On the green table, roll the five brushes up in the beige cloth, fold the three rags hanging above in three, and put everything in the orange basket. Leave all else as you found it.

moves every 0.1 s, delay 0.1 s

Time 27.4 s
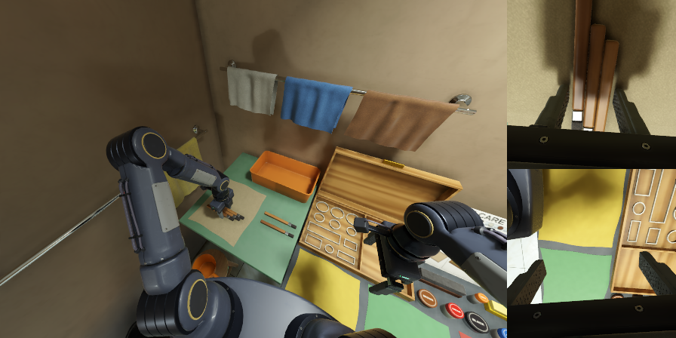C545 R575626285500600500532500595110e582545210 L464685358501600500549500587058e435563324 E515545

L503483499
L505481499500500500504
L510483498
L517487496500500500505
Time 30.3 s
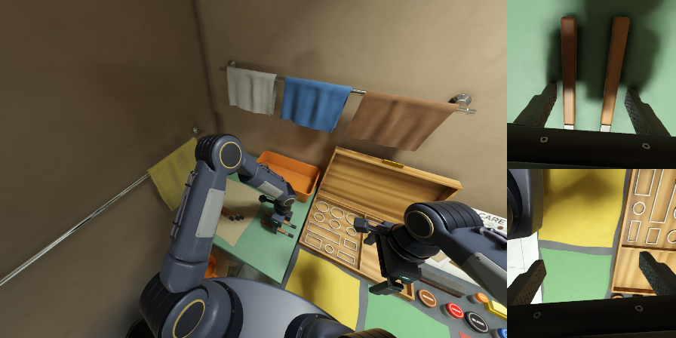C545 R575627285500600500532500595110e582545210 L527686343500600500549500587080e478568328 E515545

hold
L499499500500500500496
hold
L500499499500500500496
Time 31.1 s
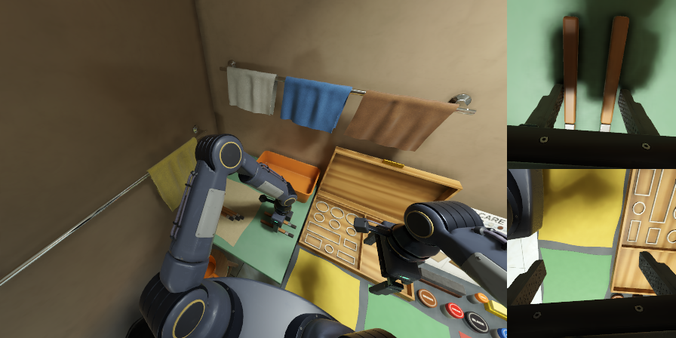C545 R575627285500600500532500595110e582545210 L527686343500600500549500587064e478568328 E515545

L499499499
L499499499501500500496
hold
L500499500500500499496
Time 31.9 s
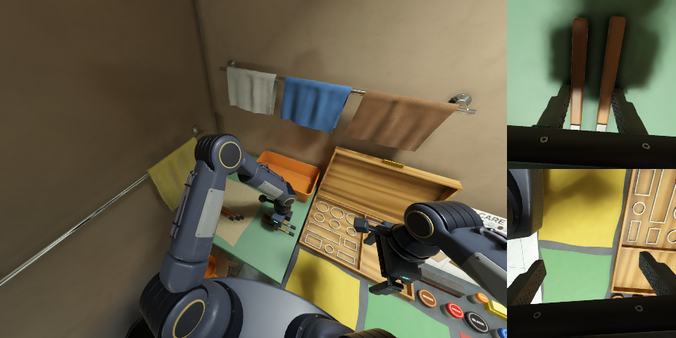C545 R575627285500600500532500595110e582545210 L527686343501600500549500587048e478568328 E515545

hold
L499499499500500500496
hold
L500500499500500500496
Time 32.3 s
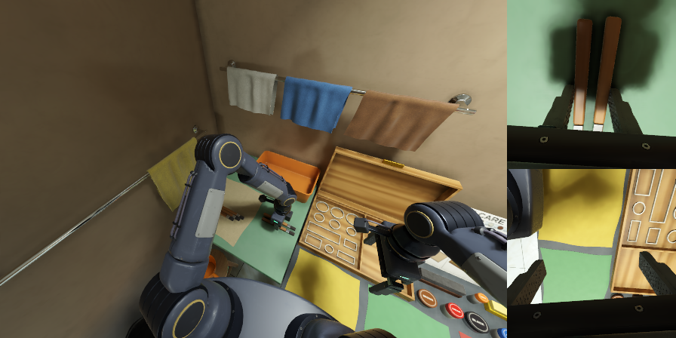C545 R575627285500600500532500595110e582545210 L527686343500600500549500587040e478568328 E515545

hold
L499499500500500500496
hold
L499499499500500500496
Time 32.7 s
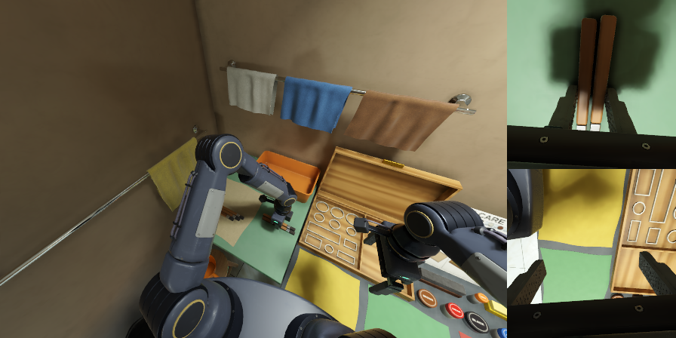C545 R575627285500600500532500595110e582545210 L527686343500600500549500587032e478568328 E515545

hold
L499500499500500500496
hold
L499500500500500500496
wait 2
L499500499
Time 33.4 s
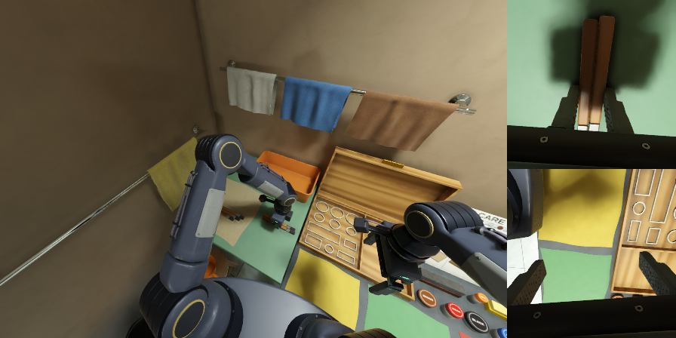C545 R575627285500600500532500595110e582545210 L527686343500600500549500587028e478568328 E515545

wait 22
L497491500
L495482500501501500500
L492478500
L489481501
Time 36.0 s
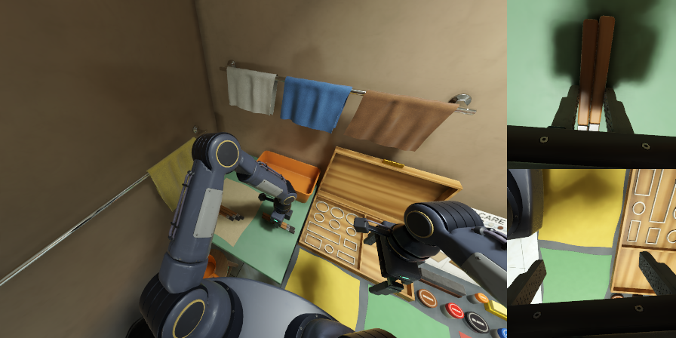C545 R575627285500600500532500595110e582545210 L526682343500600500550500587028e476566327 E515545

L483484503
L477487505
L469489506
L462490508
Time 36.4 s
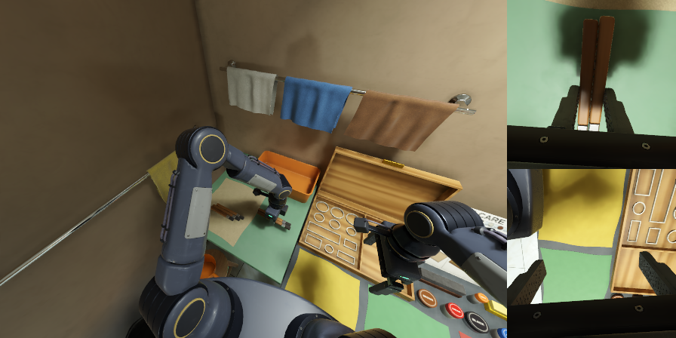C545 R575627285500600500532500595110e582545210 L520676345500600501550499587028e468561325 E515545

L457491510
L455492511
L455494511
L458496510
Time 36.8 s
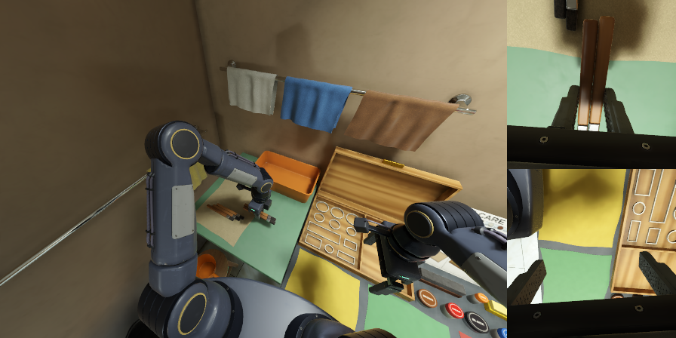C545 R575627285500600500532500595110e582545210 L503672349500600501550499587028e455557322 E515545

L460499509
L462501508
L463504508
L462506508
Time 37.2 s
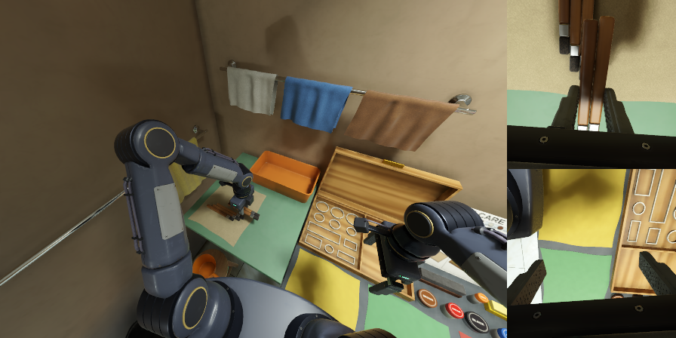C545 R575626285500600500532500595110e582545210 L486672353500600500550499587028e444556319 E515545

L465507508
L468508507
L475508506
L482508504
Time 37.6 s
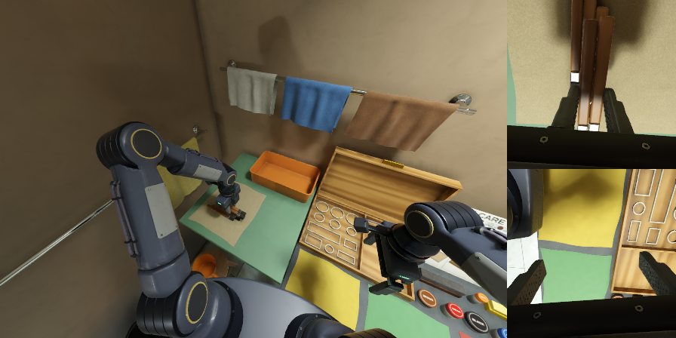C545 R575626285500600500532500595110e582545210 L471675357500600500550500587028e436557318 E515545

L489508502
L495508501
L497507500
L497508500
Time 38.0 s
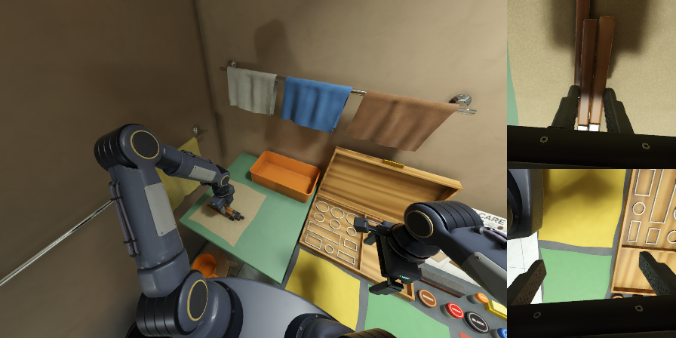C545 R575626285500600500532500595110e582545210 L466678358500600500550500587028e434559320 E515545

L498508500
L499508500
L500505499
hold
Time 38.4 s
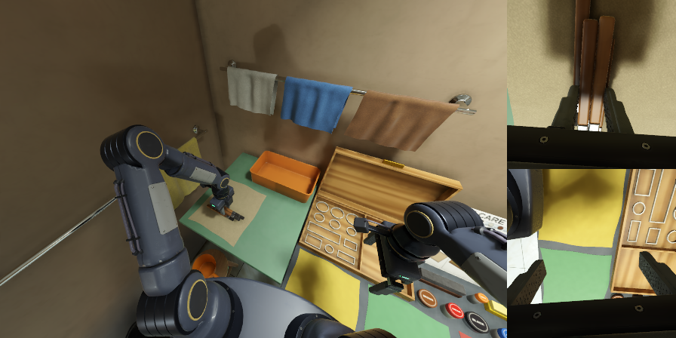C545 R575626285500600500532500595110e582545210 L465682358500600500550500587028e435561322 E515545

L500499499
hold
hold
hold
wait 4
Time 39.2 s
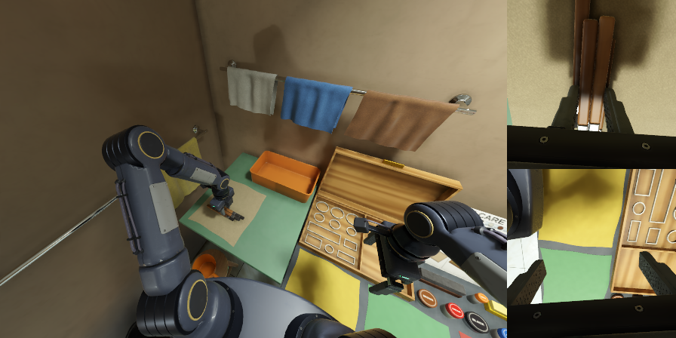C545 R575626285500600500532500595110e582545210 L465683358500600500550500587028e435561322 E515545

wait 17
L500500499500500500514
R498500500500500500493 L500499499
R492503502500501500500 L499494499
R484506505500502500487 L499489499
R472509509500503500500 L498484499
R463512513500503500490 L498482498
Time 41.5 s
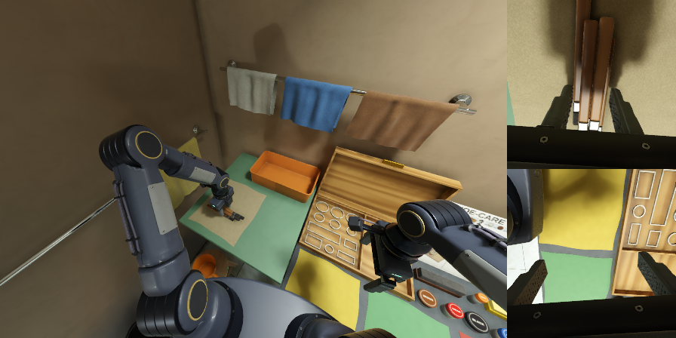C545 R572628286500600500533500594100e582544212 L464680358500600501550500587042e434560321 E515545

R459515515 L497483498499500500500
R458516516501502500493 L496487498
R459515515501503500500 L494493498
R459515515500503500494 L491497497500500500497
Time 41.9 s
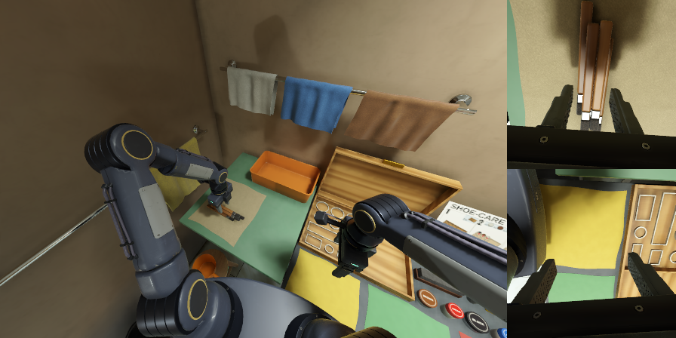C545 R556634292500600500537500593083e582540227 L464674358500600500550500587042e432557317 E515545

R460515515500502501500 L488499496
R458516516501502501493 L484500496
R457516517501502501500 L481501495
R456517518500502500493 L479501494
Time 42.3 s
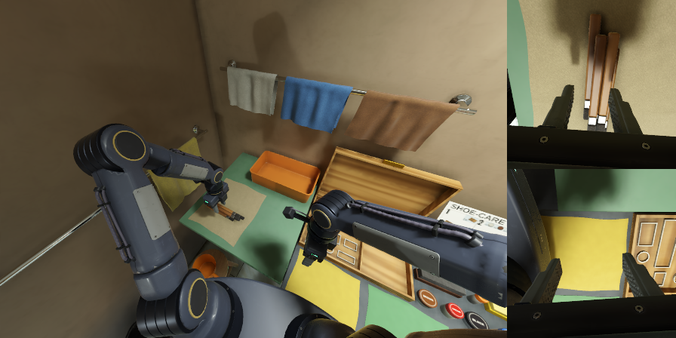C545 R538641299500600500540500592070e576538247 L459673357500600500550500587039e430556314 E515545

R458517517500502500500 L479500494
R458518517501503501494 L478500494
R459518517501503501500 L479500494
R461518516500502500493 L482501494500500500497
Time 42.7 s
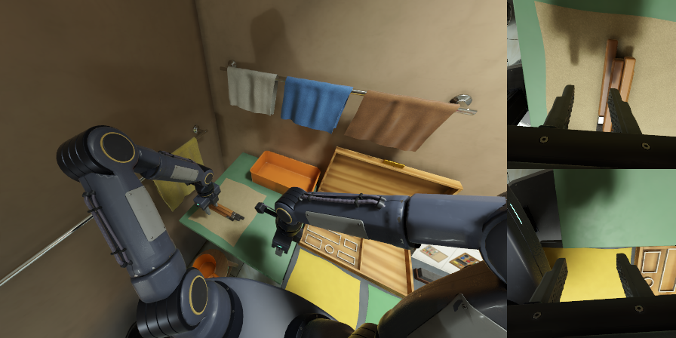C545 R520648307500600500543500590057e565540266 L450674355500600500550500587039e426555311 E515545

R463518515500502500500 L485501495
R465519515501502501500 L488501495
R469518514501502501500 L492501496
R471518514500501501495 L494501496
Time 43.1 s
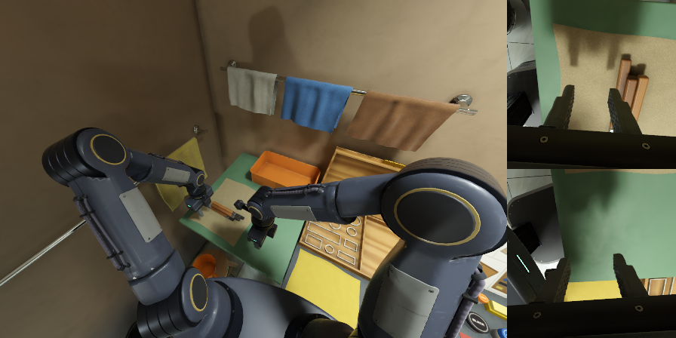C545 R504657314501600500546500589050e551545279 L443675353500600500550500587039e423555308 E515545

R471519514 L495502496
R472519513501501500500 L495504495
R473519512501501500500 L496505495
R473519512500501500496 L496506496
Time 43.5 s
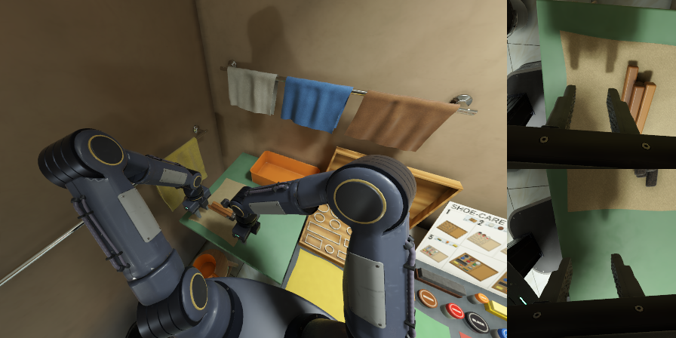C545 R491665320500600500548500588045e539552288 L440676352500600500550500587036e422555308 E515545

R475519512 L497506497
R476519511501501501497 L497507496
R477520511 L497507496
R478521511 L498508497
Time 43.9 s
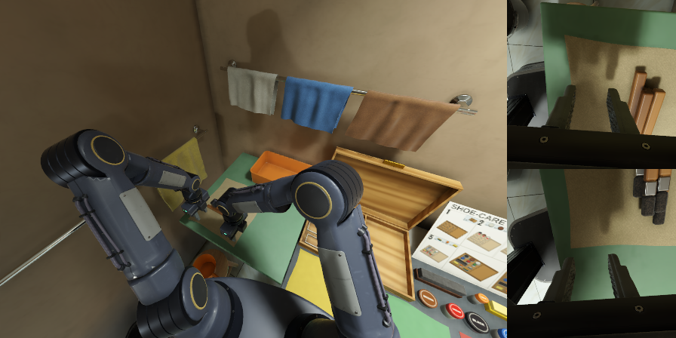C545 R480673325501600500549500587038e528561294 L439679350500600500550500587036e422556309 E515545

R479521511 L499508498
R482519510500501500500 L500508499
R489512505 L500505499
R497504501500500500497
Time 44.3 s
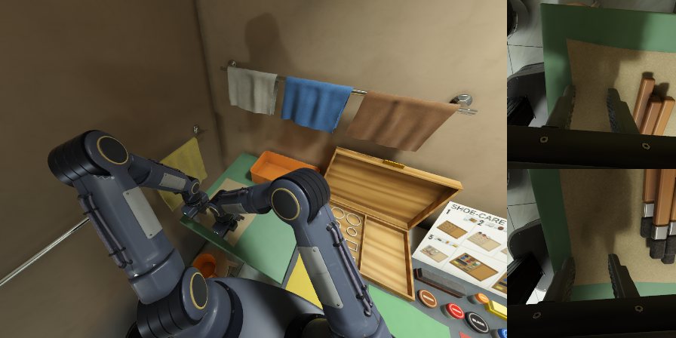C545 R471682330501600500550500587038e520571299 L438683350500600500550500587036e422558311 E515545

hold
hold
hold
hold
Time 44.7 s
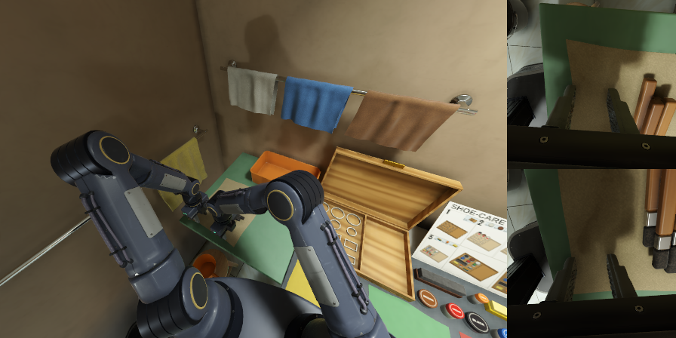C545 R470684331501600500550500587035e519572300 L438684350500600500550500587036e422558312 E515545

hold
hold
hold
R501498498 L502499498
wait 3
R501503499501500501500 L501502499
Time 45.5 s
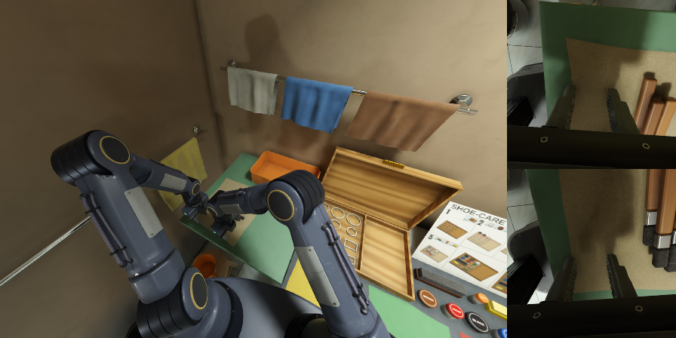C545 R470683331501600500550500587035e519572300 L438683350500600500550500587036e422558312 E515545

R502506499 L501505499
R502507499 L501506499
R501507500 L501506499501500500500
R501505500 L501505499
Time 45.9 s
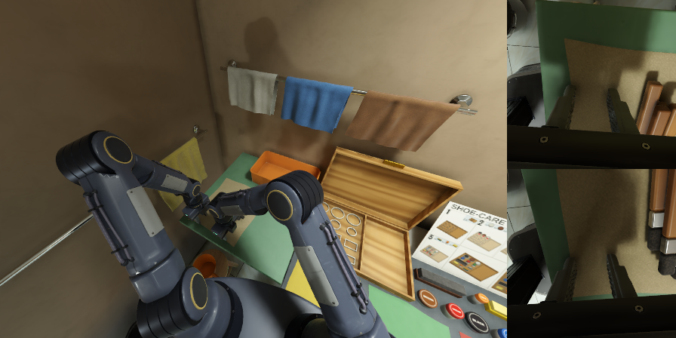C545 R471686331500600500550500587035e519572300 L438686350500600500550500587036e422559313 E515545

R501503499
R501504499 L500503499
R501504499500500500496 L500504499500500500496
hold
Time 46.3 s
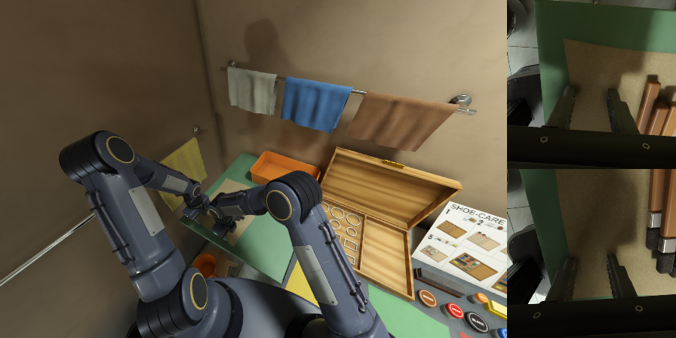C545 R470686331499600500550500587035e518573301 L438686350500600500550500587036e422560314 E515545

R501505499500500500496 L500504499500500500496
hold
R501505499500500500496
L500504499500500500496
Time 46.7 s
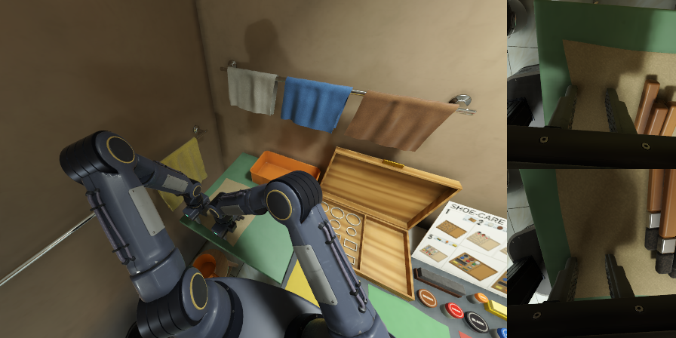C545 R470686331499600500550500587031e519573301 L438686350500600500550500586032e422560315 E515545

R501505499500500500496
L500504499500500500496
hold
R501505499500500500497
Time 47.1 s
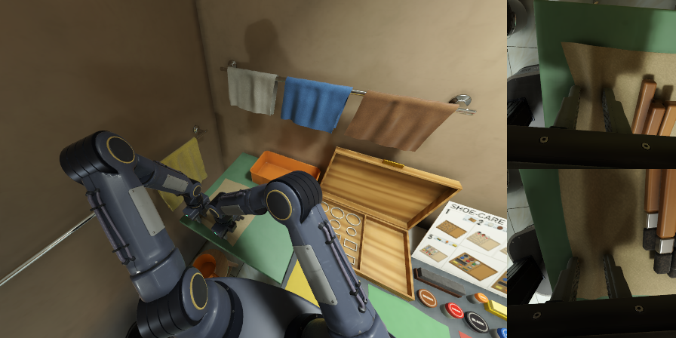C545 R470686332499600500550500587028e519573301 L438686350500600500550500586025e422560315 E515545

hold
hold
R501505499501500500496 L500504499500500500496
hold
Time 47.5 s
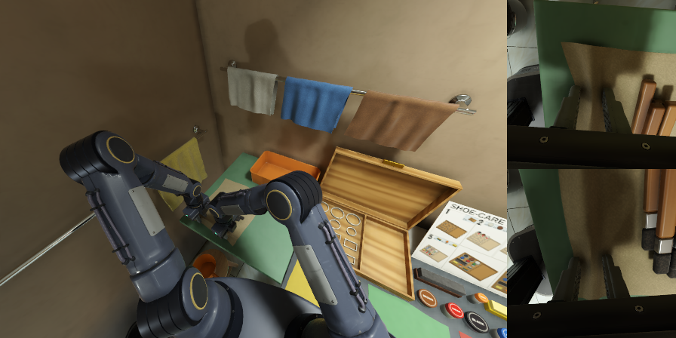C545 R470686332499600500550500587022e519574301 L438686350500600500550500586022e422560315 E515545

R502505498500500500496 L500504499500500500496
hold
R502505499500500499497 L501504499500500500496
hold
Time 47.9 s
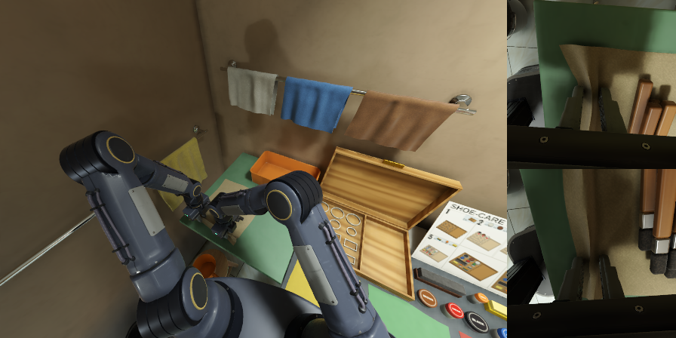C545 R470686331499600500550500587015e519573301 L438686350500600500550500586015e422560315 E515545

R502505499500500500496 L500504498500500500496
hold
R502505499500500500497 L500504499500499500497
hold
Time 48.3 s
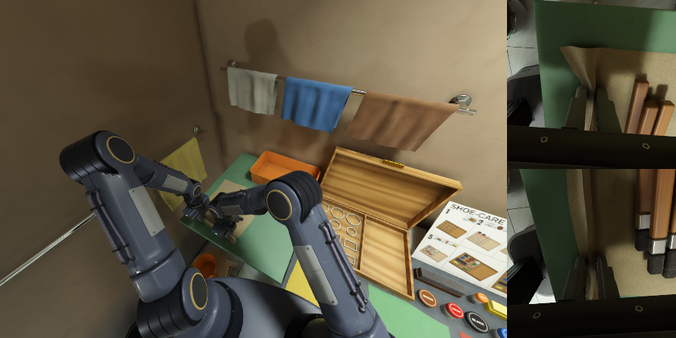C545 R470686331499600500550500587008e519573301 L438686350500600500550500586007e422560315 E515545

R502505499500500499497 L501504499500500500497
hold
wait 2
R502501499 L501501499
R502497499 L501497499
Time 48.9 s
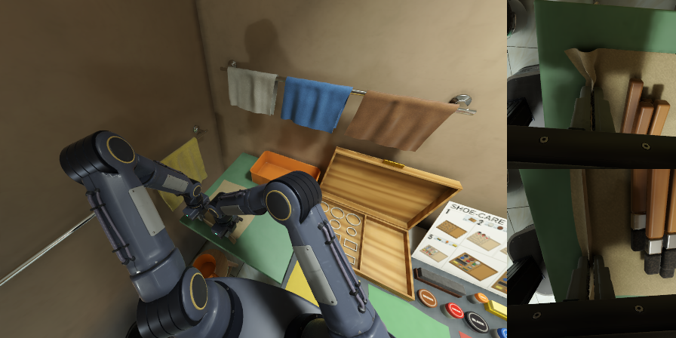C545 R470686331500600500550500587005e518574301 L438686350500600500550500587002e422560315 E515545

R502494500 L501493499
R502491500 L501490500
R503488501499500502497 L502488502499500501500
R504487503496500503500 L504487504497500502500
